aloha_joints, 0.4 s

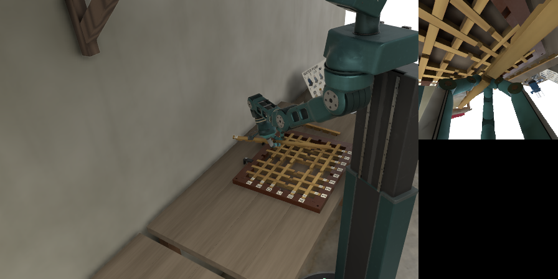R joints 90 49 42 -4 -113 57, -15 -505 153, -60 -3 -80, -61 -62 48, 7, tips 0 -23 152, 5 3 151, -5 3 151. Torso joints 810. Base. Camera 772 709 1072, -28 -80 -52, -91 40 -12
[1.572, 0.847, 0.731, -0.069, -1.964, 1.001, 0.05, 0.000, -0.023, 0.152, 0.005, 0.003, 0.151, -0.005, 0.003, 0.151, 0.810, 0.000, 0.000, 0.000]

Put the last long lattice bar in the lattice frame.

[1.602, 0.747, 0.845, -0.264, -1.942, 0.391, 0.25, 0.000, 0.011, 0.132, -0.030, -0.017, 0.114, 0.032, -0.018, 0.114, 0.810, 0.000, 0.000, 0.000]
